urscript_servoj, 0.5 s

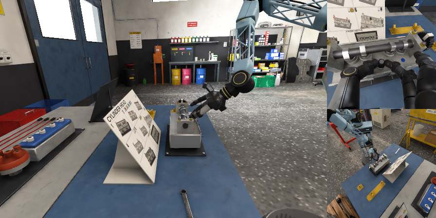R joints 18 61 40 135 12 -60 45, 653 210 143, 73 25 -63, 35 -94 3, 13, tips 0 -20 175, 30 95 176, 0 17 178, -30 95 176. Torso joints 709. Base. Camera 256 944 465, 60 -73 -33, -78 -62 -3
servoj([0.3216, 1.0696, 0.6967, 2.3574, 0.2156, -1.0392, 0.7906])
rq_move(233)
set_thumb([0.000, -0.020, 0.175])
set_index([0.030, 0.095, 0.176])
set_middle([0.000, 0.017, 0.178])
set_ring([-0.030, 0.095, 0.176])
set_torso([0.709])
set_base([0.000, 0.000, 0.0000])

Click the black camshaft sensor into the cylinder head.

servoj([0.3284, 1.0317, 0.7137, 2.3716, 0.2394, -1.0190, 0.7919])
rq_move(211)
set_thumb([0.000, -0.028, 0.175])
set_index([0.030, 0.103, 0.172])
set_middle([0.000, 0.026, 0.178])
set_ring([-0.030, 0.104, 0.171])
set_base([0.000, 0.000, 0.0002])
